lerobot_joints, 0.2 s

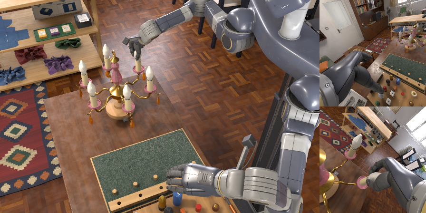R joints 81 89 -91 101 50 -95 98, 424 -505 239, 1 -4 -100, 18 -98 4, 20, tips 21 31 124, 24 62 124, 7 70 126, -10 43 56, -22 42 51. L joints 50 72 -19 79 85 -111 -6, 488 308 432, -7 -41 -91, -85 50 -16, 96, tips 15 12 123, 21 -106 124, 4 -106 125, -13 -107 122, -28 -104 102. Torso joints 641. Base. Camera 734 751 1217, -22 -66 -72, -95 32 0
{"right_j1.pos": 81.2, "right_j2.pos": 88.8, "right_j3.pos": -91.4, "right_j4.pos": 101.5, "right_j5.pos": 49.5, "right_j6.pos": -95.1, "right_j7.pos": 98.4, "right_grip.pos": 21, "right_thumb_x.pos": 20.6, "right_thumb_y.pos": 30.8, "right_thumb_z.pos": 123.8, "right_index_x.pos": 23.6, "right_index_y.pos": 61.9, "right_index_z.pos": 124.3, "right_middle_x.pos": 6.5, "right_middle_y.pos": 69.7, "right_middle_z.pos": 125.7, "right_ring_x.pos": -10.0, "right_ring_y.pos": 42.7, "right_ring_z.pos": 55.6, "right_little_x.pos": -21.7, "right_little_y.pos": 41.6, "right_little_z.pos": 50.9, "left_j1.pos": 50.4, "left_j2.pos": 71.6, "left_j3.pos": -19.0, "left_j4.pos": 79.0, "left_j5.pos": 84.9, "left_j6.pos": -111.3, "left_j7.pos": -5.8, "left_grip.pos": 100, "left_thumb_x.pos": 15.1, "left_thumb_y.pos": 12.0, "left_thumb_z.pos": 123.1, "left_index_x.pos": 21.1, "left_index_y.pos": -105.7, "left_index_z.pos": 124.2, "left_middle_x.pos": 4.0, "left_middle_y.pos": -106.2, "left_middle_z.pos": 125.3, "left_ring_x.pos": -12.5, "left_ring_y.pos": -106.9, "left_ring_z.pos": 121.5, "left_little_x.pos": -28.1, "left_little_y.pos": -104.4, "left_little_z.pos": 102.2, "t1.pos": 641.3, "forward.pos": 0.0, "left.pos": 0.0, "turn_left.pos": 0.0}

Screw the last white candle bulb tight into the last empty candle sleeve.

{"right_j1.pos": 76.5, "right_j2.pos": 90.0, "right_j3.pos": -91.7, "right_j4.pos": 97.4, "right_j5.pos": 52.7, "right_j6.pos": -103.9, "right_j7.pos": 110.4, "right_grip.pos": 6, "right_thumb_x.pos": 17.7, "right_thumb_y.pos": 40.0, "right_thumb_z.pos": 121.3, "right_index_x.pos": 22.3, "right_index_y.pos": 58.1, "right_index_z.pos": 123.3, "right_middle_x.pos": 5.6, "right_middle_y.pos": 59.1, "right_middle_z.pos": 121.1, "right_ring_x.pos": -10.2, "right_ring_y.pos": 42.9, "right_ring_z.pos": 55.2, "right_little_x.pos": -21.0, "right_little_y.pos": 40.8, "right_little_z.pos": 51.7, "left_j1.pos": 50.5, "left_j2.pos": 71.9, "left_j3.pos": -18.8, "left_j4.pos": 79.1, "left_j5.pos": 85.2, "left_j6.pos": -111.6, "left_j7.pos": -5.5, "left_grip.pos": 100, "left_thumb_x.pos": 15.1, "left_thumb_y.pos": 12.0, "left_thumb_z.pos": 123.1, "left_index_x.pos": 21.1, "left_index_y.pos": -105.7, "left_index_z.pos": 124.2, "left_middle_x.pos": 4.0, "left_middle_y.pos": -106.2, "left_middle_z.pos": 125.3, "left_ring_x.pos": -12.5, "left_ring_y.pos": -106.9, "left_ring_z.pos": 121.5, "left_little_x.pos": -28.1, "left_little_y.pos": -104.4, "left_little_z.pos": 102.2, "t1.pos": 639.0, "forward.pos": -0.2, "left.pos": -0.1, "turn_left.pos": 0.0}
